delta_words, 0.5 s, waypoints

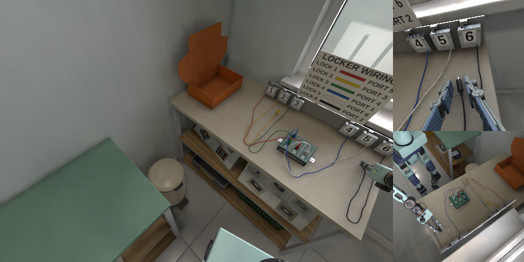R 755 725 378, 36 67 65, 87 1 -50, 28. Base. Camera 1538, 0 78 62, 100 0 0

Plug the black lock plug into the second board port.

R down 13 tipaway 0 B500500500
